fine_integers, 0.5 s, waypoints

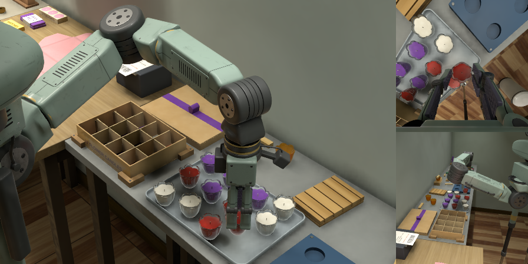R 418 -409 99, 0 -1 -100, -90 -43 1, 45. Base. Camera -364 -751 877, 72 39 -58, 48 -88 0
41754,-40941,9882,26485,-16768,4,4509,0,0,0

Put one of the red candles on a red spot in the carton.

45145,-30485,13301,24879,-19090,-100,4244,-1,-2,0
